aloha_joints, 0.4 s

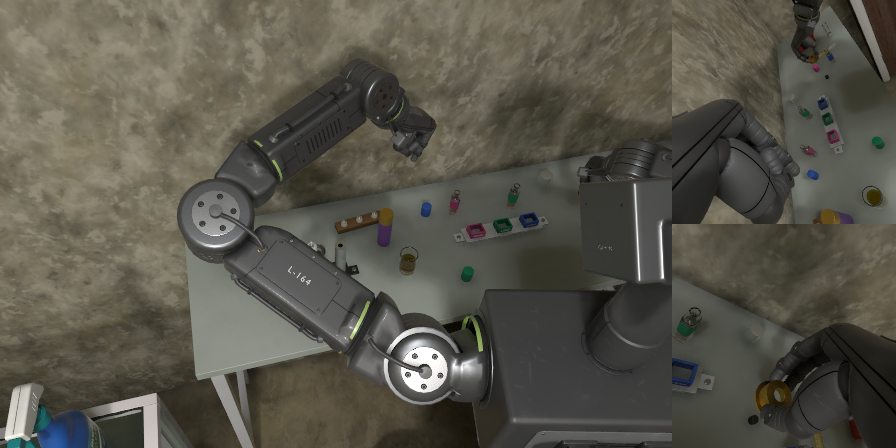R joints 99 51 -110 106 55 -63 77, 573 -226 1051, -1 0 -100, 99 -17 -1, 19, tips 13 23 104, 20 54 105, 5 55 105, -8 36 47, -18 35 43. L joints 132 62 -111 112 120 -62 -10, 459 186 1255, 0 0 -100, -54 84 0, 0, tips 17 -37 67, 14 -40 105, 5 -37 63, -8 -34 56, -18 -33 50. Torso joints 812. Base. Camera -223 310 1902, 63 1 -78, 2 -100 0
[2.312, 1.083, -1.943, 1.953, 2.095, -1.079, -0.183, 0.00, 0.017, -0.037, 0.067, 0.014, -0.040, 0.105, 0.005, -0.037, 0.063, -0.008, -0.034, 0.056, -0.018, -0.033, 0.050, 1.732, 0.896, -1.916, 1.853, 0.965, -1.105, 1.337, 0.23, 0.013, 0.023, 0.104, 0.020, 0.054, 0.105, 0.005, 0.055, 0.105, -0.008, 0.036, 0.047, -0.018, 0.035, 0.043, 0.812, 0.000, 0.000, 0.000]

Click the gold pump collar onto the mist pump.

[2.312, 1.083, -1.943, 1.953, 2.095, -1.079, -0.183, 0.00, 0.017, -0.037, 0.067, 0.014, -0.041, 0.106, 0.005, -0.037, 0.064, -0.008, -0.034, 0.056, -0.018, -0.033, 0.050, 1.732, 0.896, -1.915, 1.852, 0.966, -1.106, 1.336, 0.04, 0.014, 0.040, 0.099, 0.018, 0.045, 0.102, 0.005, 0.047, 0.101, -0.009, 0.036, 0.047, -0.018, 0.035, 0.043, 0.812, 0.000, 0.000, 0.000]
